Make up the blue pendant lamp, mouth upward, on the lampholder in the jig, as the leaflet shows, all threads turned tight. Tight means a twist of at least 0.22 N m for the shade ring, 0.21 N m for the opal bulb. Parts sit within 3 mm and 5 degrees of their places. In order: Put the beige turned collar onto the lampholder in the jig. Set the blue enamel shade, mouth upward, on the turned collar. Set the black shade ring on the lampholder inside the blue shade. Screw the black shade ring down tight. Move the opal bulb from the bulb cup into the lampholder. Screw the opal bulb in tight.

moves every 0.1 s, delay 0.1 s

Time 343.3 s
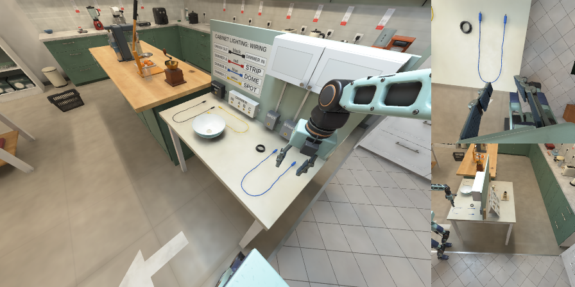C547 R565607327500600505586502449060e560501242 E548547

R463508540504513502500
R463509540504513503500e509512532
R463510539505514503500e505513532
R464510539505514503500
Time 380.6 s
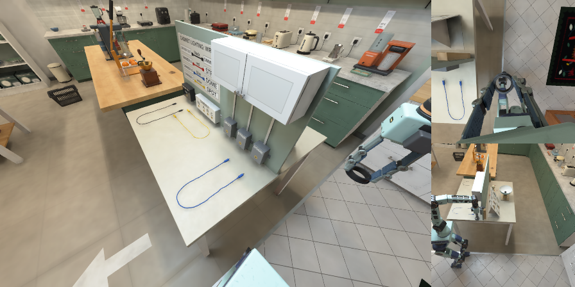C547 R603584306500600500579500438049e551499235 E548547

B561478498
B563477498
B566477498
B566477497
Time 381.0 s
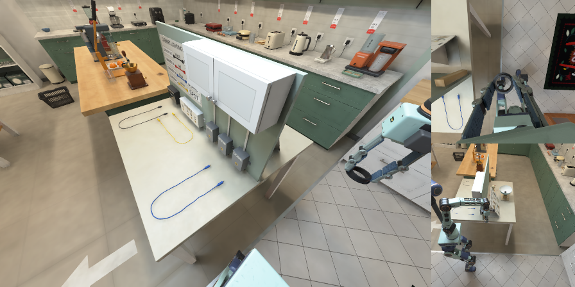C547 R604584306500600499579500438049e551500235 E548547

B566476497
B566476497
B565477498
B564478498
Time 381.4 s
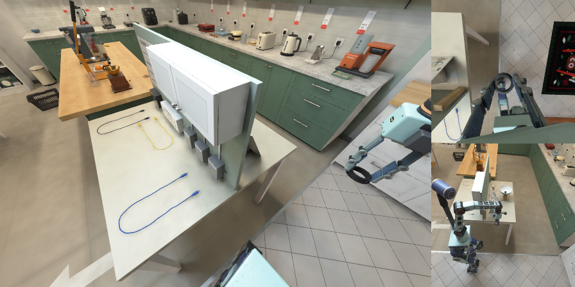C547 R603584306500600499579500438049e551500235 E548547

B561479498
B557480498
B554481498
R499500500 B550482498
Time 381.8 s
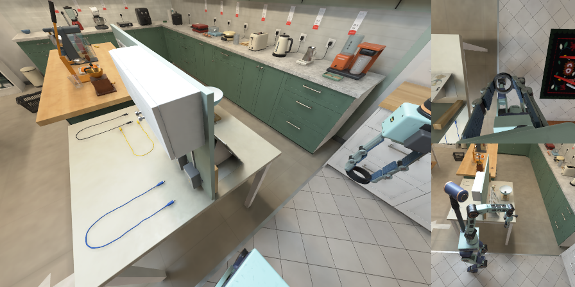C547 R604584306500600499579500438049e552500235 E548547

B544484498
B539486499
B534488499
R500500500 B528490499
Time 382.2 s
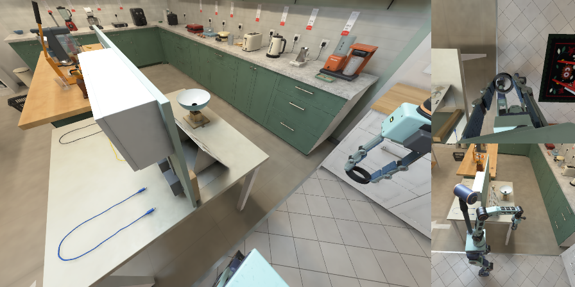C547 R603584306500600499579500438049e553500235 E548547

B520493499
B513495499
R499499500501500499500 B507498500
B504499501
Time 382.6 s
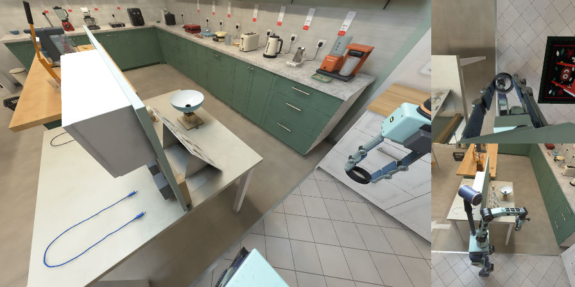C547 R603584306500600499579500439049e554500236 E548547

B506499503
B511497507
R501501500 B518495510
B525493514
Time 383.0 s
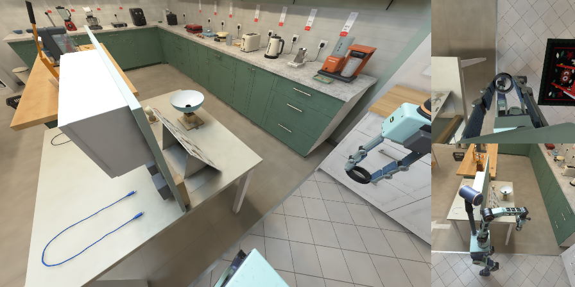C547 R604584306500600500579500438049e553499235 E548547

B531491517
B536490520
B542489523
B546488525
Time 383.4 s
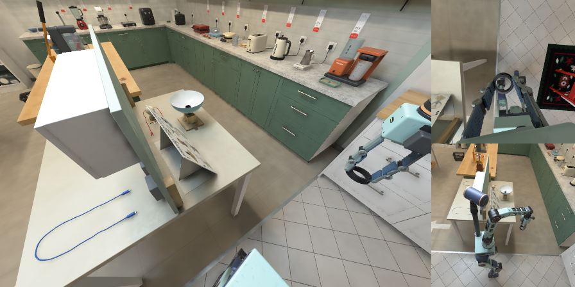C547 R603584306500600500579500438049e552499235 E548547

B550487528
B554486530
B557485532
B561484534
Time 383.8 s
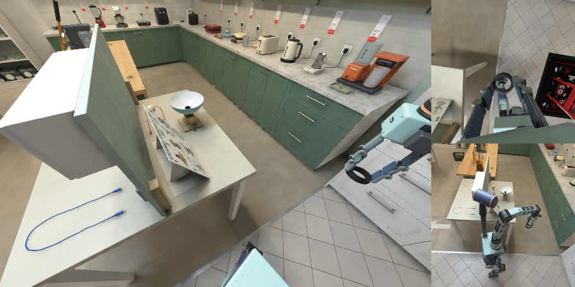C547 R603584306500600500579500438049e551499234 E548547

B564484536
B566484536
B568483537
B569482538
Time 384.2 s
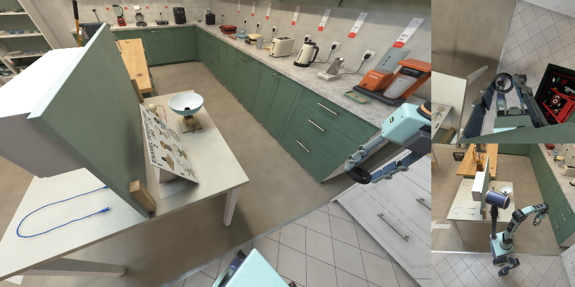C547 R603584306500600500579500438049e551499234 E548547

B570482539
B569483539
B569483539
B568483538
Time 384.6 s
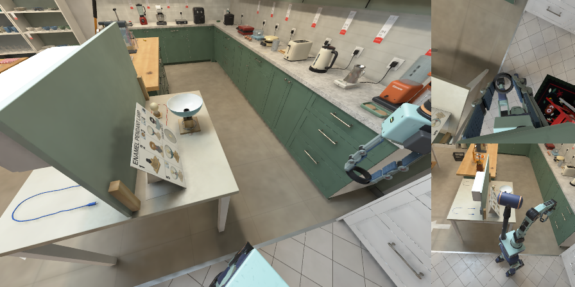C547 R603584306500600500579500438049e550499234 E548547

B568483537
B565484536
B562484535
B558485533
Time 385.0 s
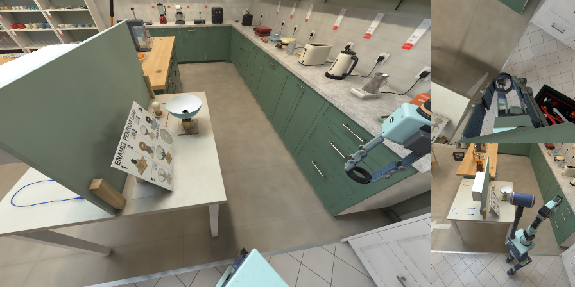C547 R603584306500600500579500438049e551499234 E548547

B555486531
B552486529
B547487526
B542489523
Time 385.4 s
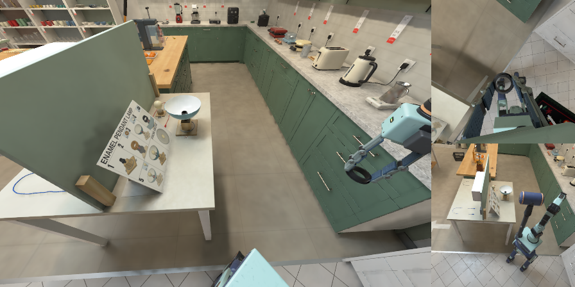C547 R603584306500600500579500438049e551499234 E548547

B538490521
B532491518
B526493515
B520495511
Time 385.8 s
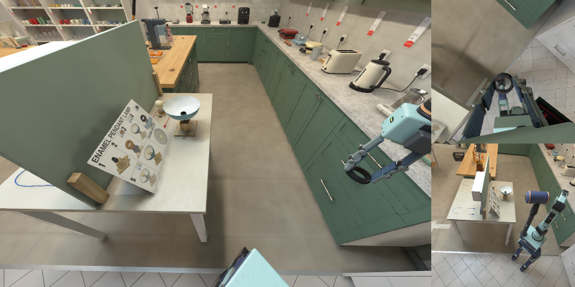C547 R603584306500600500579500438049e552499235 E548547

B515496508
B509497505
hold
B502499503
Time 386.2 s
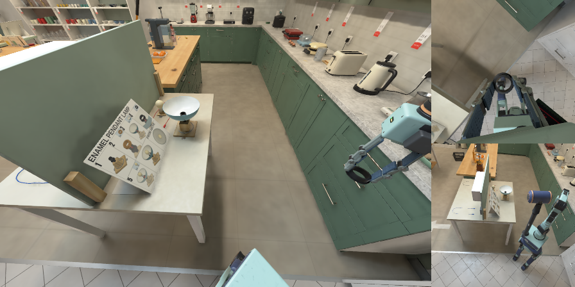C547 R603584306500600500579500439049e553499236 E548547

B506498508
B512497514
B517496519
B521494524
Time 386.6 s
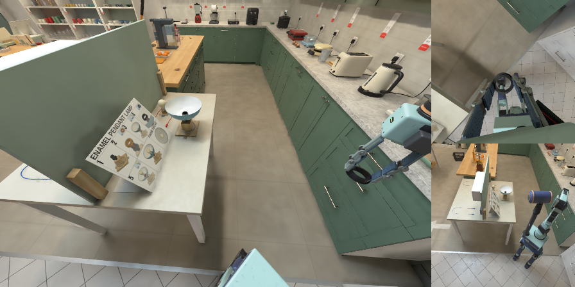C547 R603584306500600500579500438049e553499235 E548547

B526493528
B530492533
B534492538
B537491543
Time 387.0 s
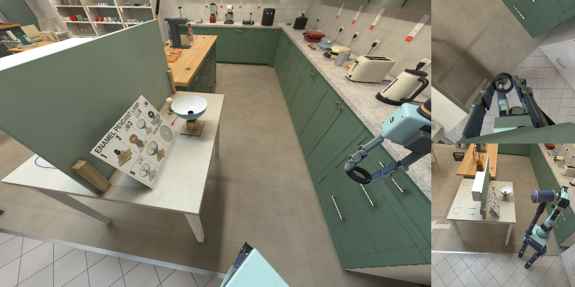C547 R603584306500600500579500438049e552499235 E548547

B541490547
B545489552
B549489556
B552488559
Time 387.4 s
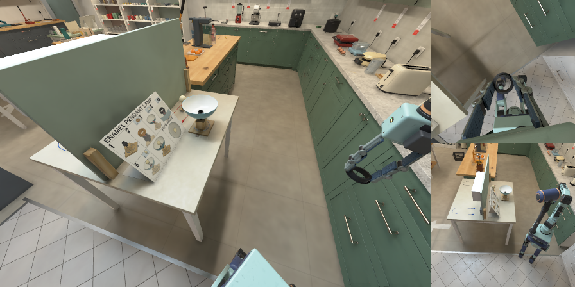C547 R603584306500600500579500438049e552499234 E548547

B554488562
B557487566
B560487568
B563486572
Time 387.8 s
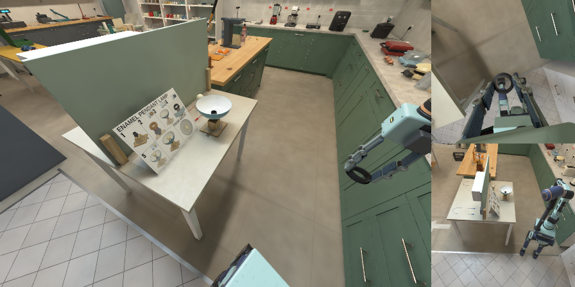C547 R603584306500600500579500438049e551499234 E548547

B565486573
B567485576
B569485578
B570485579
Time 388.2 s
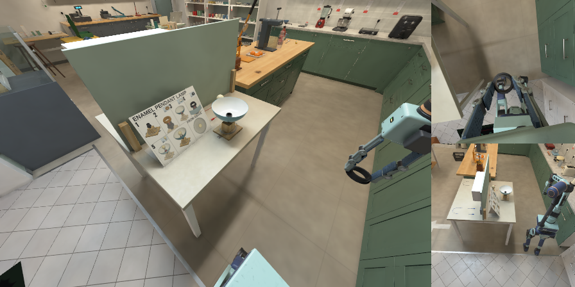C547 R603584306500600500579500438049e551499234 E548547

B571485581
B571486581
B571486581
B572485582
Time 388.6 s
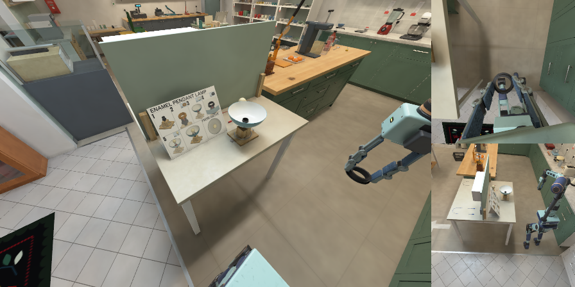C547 R603584306500600500579500438049e551499234 E548547

B572485582
B573485582
B572485581
B571485581
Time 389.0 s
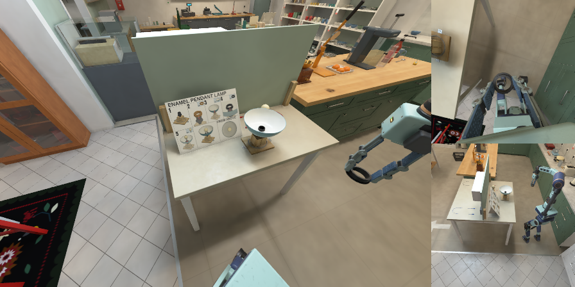C547 R603584306500600500579500438049e550499234 E548547

B568485578
B567485576
B565486575
B563487573
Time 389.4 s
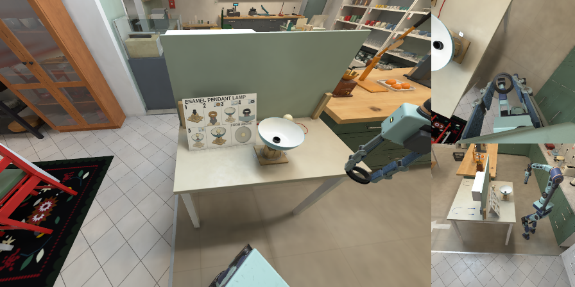C547 R603584306500600500579500439049e551499234 E548547

B562487570
B559486566
B556487564
B553488561
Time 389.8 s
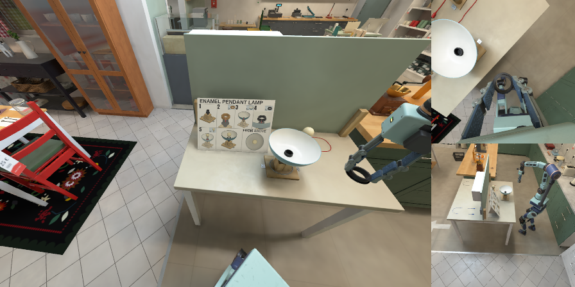C547 R603584306500600500579500439049e551499234 E548547

B550488558
B547489553
B543490548
B539491544
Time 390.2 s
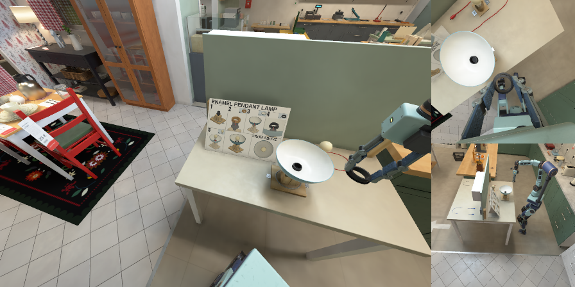C547 R603584306500600500579500439049e552499234 E548547

B535491541
B531492536
B527493531
B522494526
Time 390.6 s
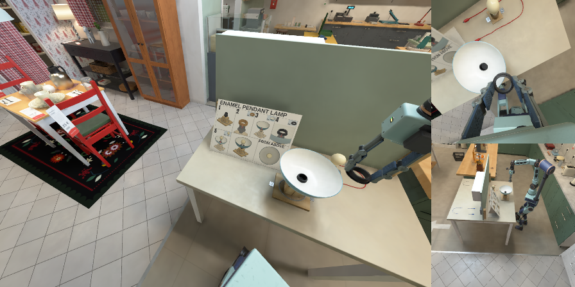C547 R603584306500600500579500439049e552499235 E548547

B518495521
B514496516
B509497511
B504499505
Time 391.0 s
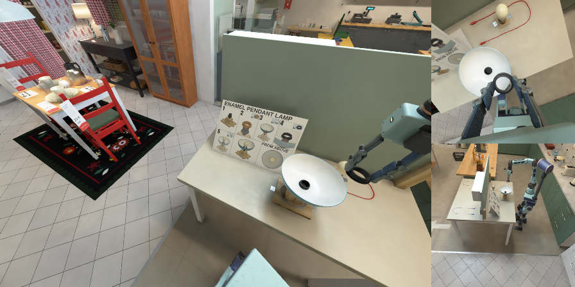C547 R603584306500600500579500439049e553499235 E548547

hold
hold
hold
hold
hold
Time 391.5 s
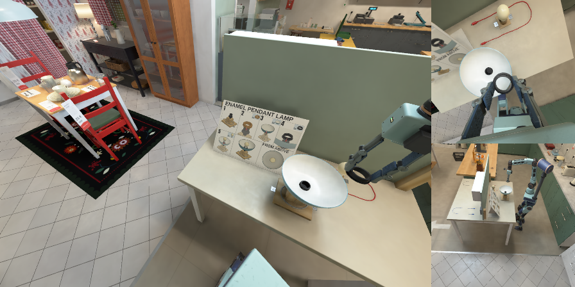C547 R603584306500600500579500438049e554499236 E548547

R497496503
R494495506501499500500
R489510511502497499500
R484529515502496499500
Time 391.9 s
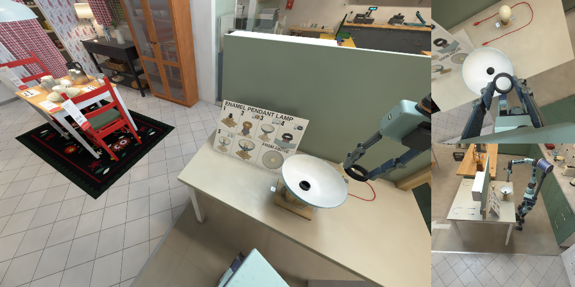C547 R602583308501600501580500439049e553499236 E548547

R483540516503495499500
R484541516504494498500
R485540514504494498500
R486541513504494498500
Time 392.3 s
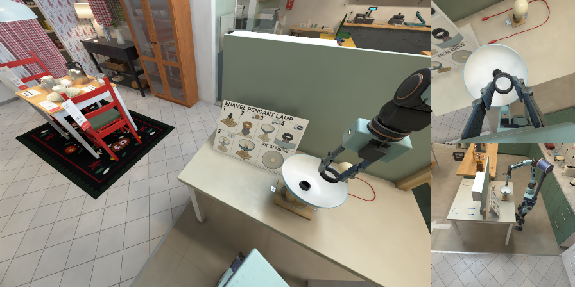C547 R595600315503600505584501446049e555500238 E548547

R490540510504495498500
R493536506503496499500
R496528503
R499520501
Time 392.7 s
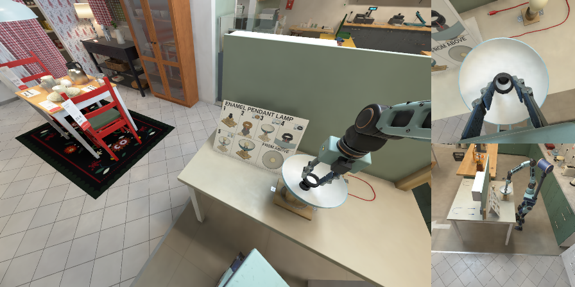C547 R591617319504599510588501452049e560501242 E548547

R500509500
R500502499500500499500
hold
hold
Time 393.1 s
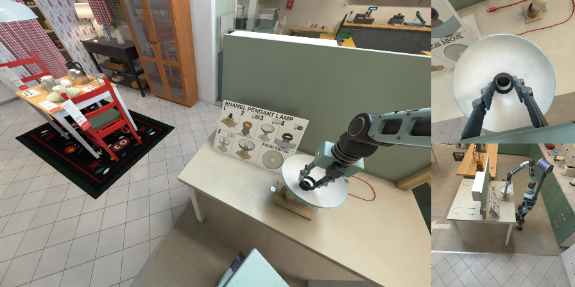C547 R590621319505599510588501452049e562502244 E548547

hold
R500502500
R500505501
R500506501
R499506501
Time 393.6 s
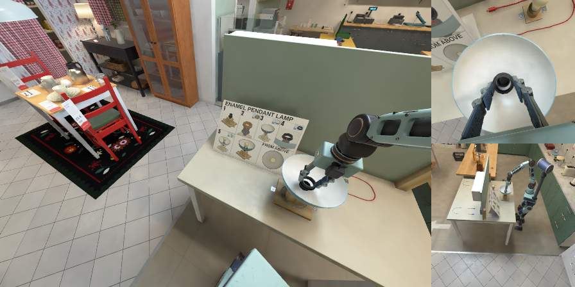C547 R591622319505599510588501452049e563502245 E548547

R499506500
R500506500
R501505500
R500505500500500500490
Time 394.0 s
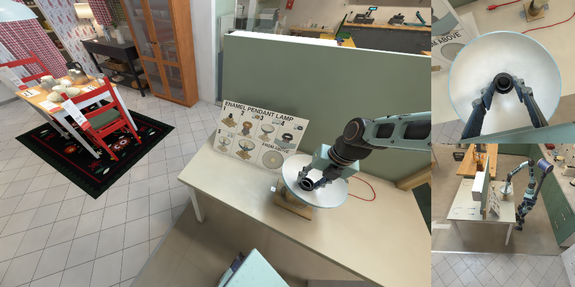C547 R590624319505599510588501453048e564503246 E548547

R500500500
hold
hold
hold
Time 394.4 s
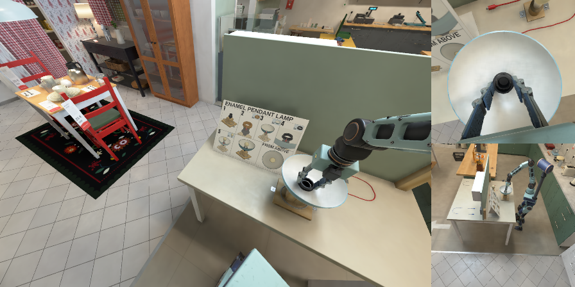C547 R590625319505599510588501453048e564503246 E548547

hold
hold
R500500500500520500500
R500500500499540501500
R499501500499546501500
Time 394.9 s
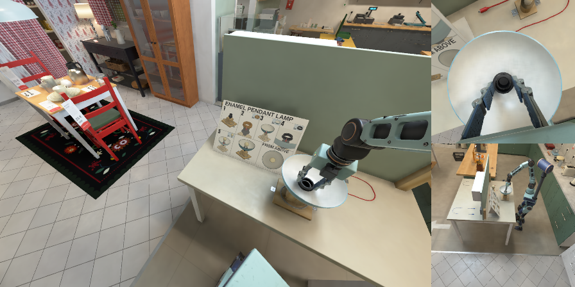C547 R590625319507599509576501435048e563503246 E548547

R499501500500547501500
R500501500500548500500
R500501500499548501500
R500501500499547501500
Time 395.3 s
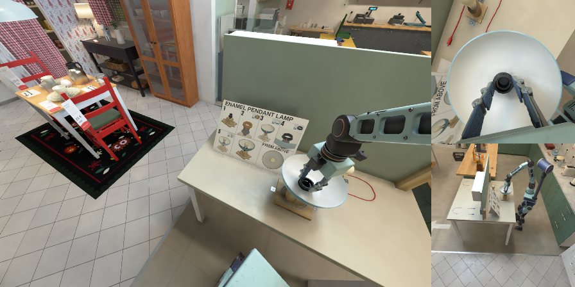C547 R590625319511599502515501401048e561503250 E548547

R500501500499547500500
R500501500499547500500
R500501500499548501500
R500501500499548501500e504505510
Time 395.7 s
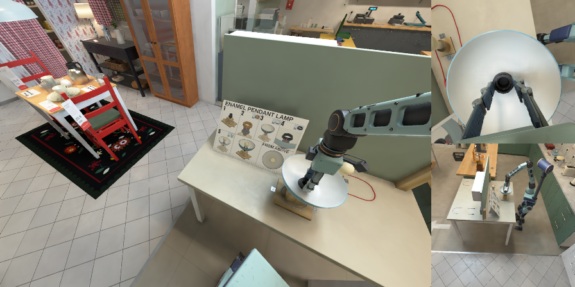C547 R590625320510599495446501416048e560505255 E548547

R500501500499547501500
R500501500499547501500
R500501500499544501500
R500501500500527501500
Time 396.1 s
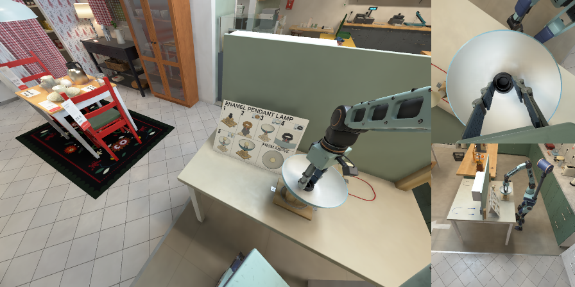C547 R590624320504599490404501473048e561506259 E548547

hold
hold
hold
R500501500500500501512
hold
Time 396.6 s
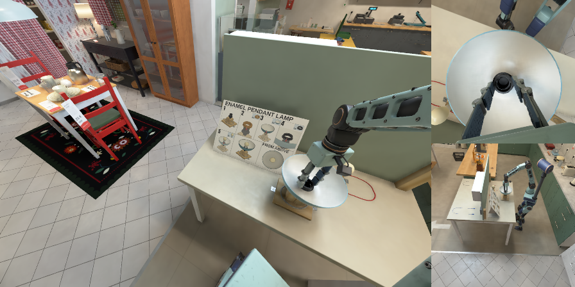C547 R590624320502599489401501488048e561507260 E548547

hold
hold
R500500500501488501500
R500500500502466503500
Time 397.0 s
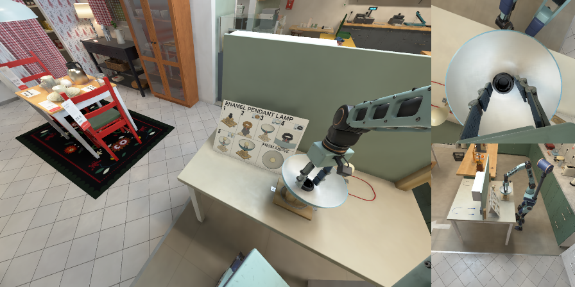C547 R590625320501599489401500488061e561507260 E548547

R500500500502452504500
R501500500502448505500
R500501500502447504500
R500501500503447504500
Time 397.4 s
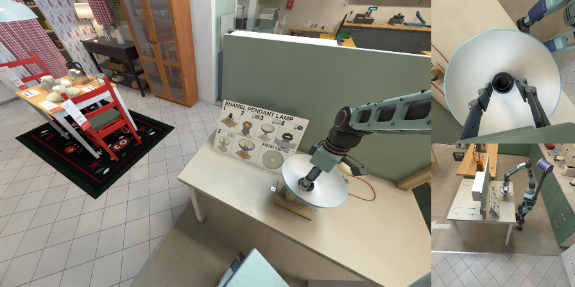C547 R590625320501600493427496432061e563506258 E548547

R500500500503447503500
R500500499503447502500e509499490
R500501499503447502500
R500501500503447501500
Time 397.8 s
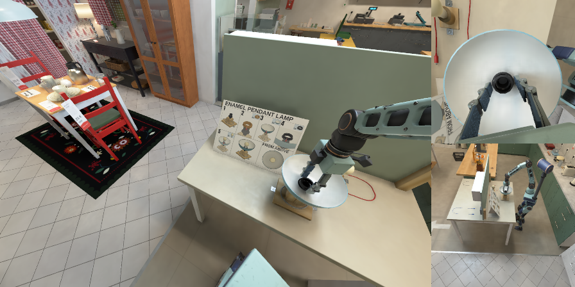C547 R590625319501600497499497400061e566506254 E548547

R500501500502447501500
R500500500501448500500
R500500500501447500500
R500500500500447500500
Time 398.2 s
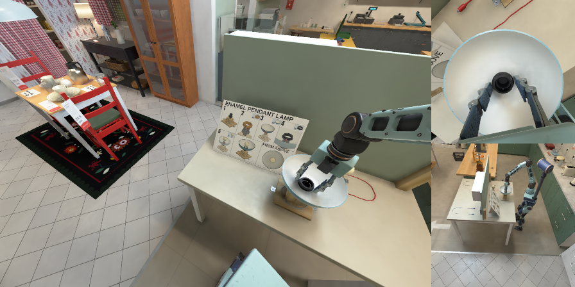C547 R590626319500600500572500430061e569506251 E548547

R500500500500448500500
R500499501501447499500
R500499500501447499500
R500500500500447500500
